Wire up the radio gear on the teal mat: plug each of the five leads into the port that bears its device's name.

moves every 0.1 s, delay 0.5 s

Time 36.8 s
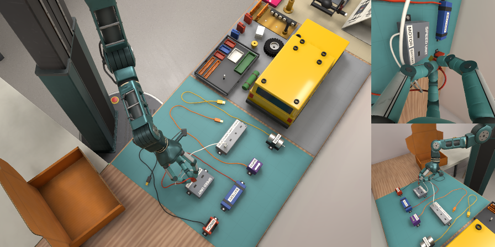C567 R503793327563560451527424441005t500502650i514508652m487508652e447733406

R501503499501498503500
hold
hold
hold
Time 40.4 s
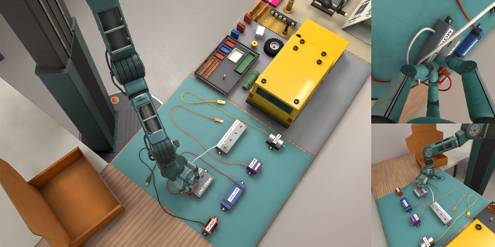C567 R503805324558574465561433458005t500503649i513508652m487508651e456726392

R501495501t500504497i487492493m513492493
Rt500505497i486492492m515492492
Rt500506496i485492491m516491491
R501497500
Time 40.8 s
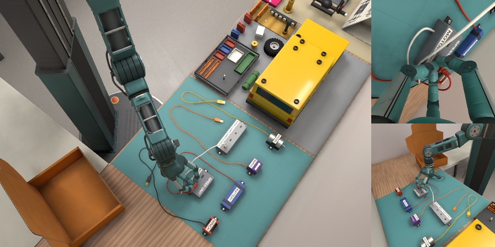C567 R503804325557575466562434457005t500503649i512507652m487508652e455727394

Rt500506496i484491490m517490490
hold
R501499500t500499499i489494493m511494493
Rt500484503i500500498m501500498
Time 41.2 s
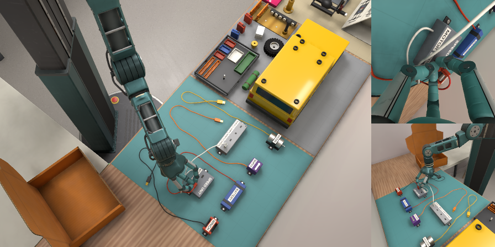C567 R503804325556575466562434457004t500504648i511507652m488507652e455727394

R500498500t500474504i508504501m493504500
R500496501t500478504i508505502m492505501
R498494502t500483503i509505502m492505501
R494495505t500486503i506503501m496502501
R487494511t500488503i502501500m499500500
R480492520t500491502
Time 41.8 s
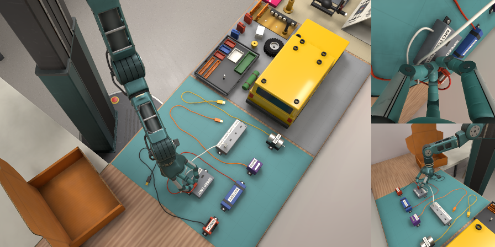C567 R503804325556575466562434457006t500496650i512507651m487508652e455727394

R476481530t500499501
R475472537499501499500t500503500
R480470535494508493500t500505499
R487474527490516487500
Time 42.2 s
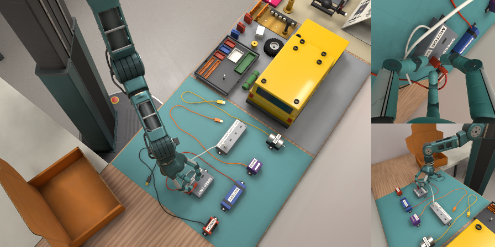C567 R502801326557575466562434458030t500478652i521512653m479512653e453729397

R490481517490524481500
R491487510492529478500
R490493506496532475500
R489495504499532474500
